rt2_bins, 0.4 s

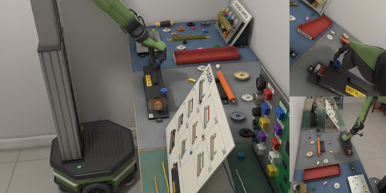R 366 -385 100, -1 2 -100, 100 -6 -1, 1, tips 0 37 124, 28 62 125, 7 44 70, -10 42 62. Base. Camera 158 -1817 843, 8 84 -53, 99 -14 -6

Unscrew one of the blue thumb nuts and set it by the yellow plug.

0 128 128 128 128 128 128 218 137 121 128 119 135 128 128 128 128 128 128 128 128 128 128
